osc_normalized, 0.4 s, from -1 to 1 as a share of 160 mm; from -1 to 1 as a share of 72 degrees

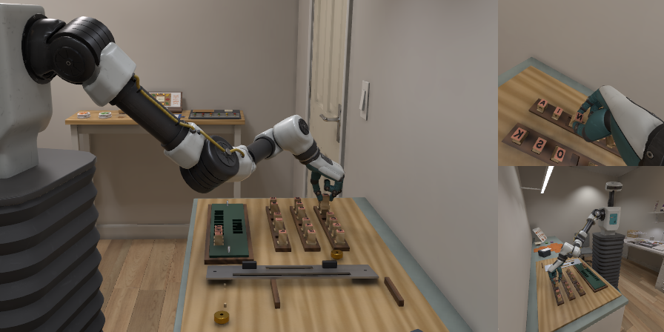R 484 -622 88, 20 5 -98, 24 -97 0, 5, tips 15 32 124, 16 60 125, 6 44 68, -10 40 60, -21 40 54. Base. Camera -928 -672 546, 95 18 -26, 18 -98 1

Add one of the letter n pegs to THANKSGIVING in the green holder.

[-0.289, 0.432, 0.065, 0.009, 0.025, -0.002, 1.00, 0.000, 0.000, 0.000, 0.000, 0.000, 0.000, 0.001, 0.001, -0.023, 0.000, 0.006, -0.011, -0.003, 0.003, -0.014, 0.000, 0.000, 0.000]
